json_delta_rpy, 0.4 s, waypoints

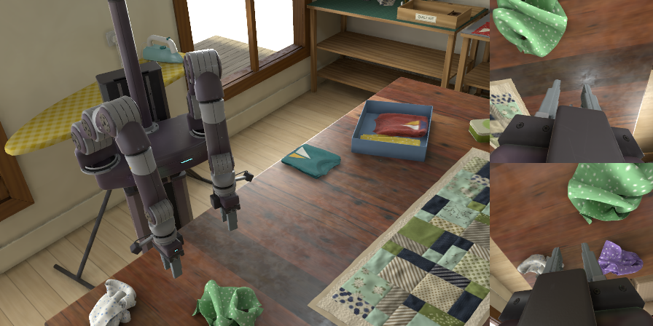R 425 -100 164, 0 0 -100, 97 24 0, 38. L 376 113 214, 0 0 -100, -100 0 0, 40. Base. Camera 1471 -266 1214, -76 31 -56, 43 90 -9

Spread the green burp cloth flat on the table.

{"right": {"position": {"x": 53.6, "y": 22.8, "z": -112.8}, "rotation": {"roll": 0.0, "pitch": -0.3, "yaw": 21.0}}, "left": {"position": {"x": -1.1, "y": 0.0, "z": 0.3}}, "base": {"forward": 0.0, "left": -0.1, "turn_left": 0.0}}
